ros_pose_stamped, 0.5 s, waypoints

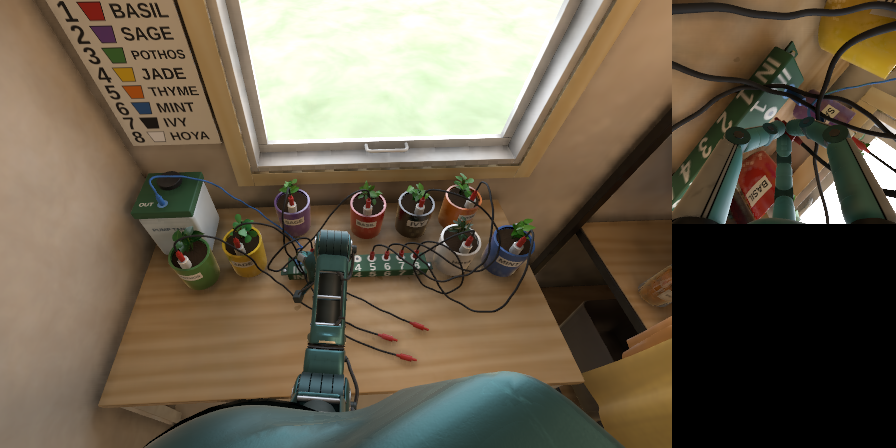R 480 -306 72, 71 -22 -67, 63 -23 74, 4, tips 0 -8 152, 10 6 150, -10 6 150. Base. Head -40 52. Camera 88 -49 795, 47 -40 -78, -65 -76 0
pose: {position: {x: 0.4798, y: -0.3055, z: 0.0718}, orientation: {x: 0.746, y: 0.528, z: 0.248, w: 0.323}}
gripper: {position: 0.0044}
thumb: {thumb_x: 0.0000, thumb_y: -0.0076, thumb_z: 0.1518}
index: {index_x: 0.0105, index_y: 0.0061, index_z: 0.1501}
middle: {middle_x: -0.0102, middle_y: 0.0059, middle_z: 0.1501}
base: {forward: 0.0000, left: 0.0000, turn_left: 0.000}
head: {pan: -0.702, tilt: 0.900}

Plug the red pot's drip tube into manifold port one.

pose: {position: {x: 0.4794, y: -0.3056, z: 0.0581}, orientation: {x: 0.747, y: 0.511, z: 0.263, w: 0.334}}
gripper: {position: 0.0238}
thumb: {thumb_x: 0.0000, thumb_y: -0.0076, thumb_z: 0.1515}
index: {index_x: -0.0222, index_y: -0.0128, index_z: 0.1202}
middle: {middle_x: 0.0226, middle_y: -0.0130, middle_z: 0.1194}
head: {pan: -0.700, tilt: 0.900}
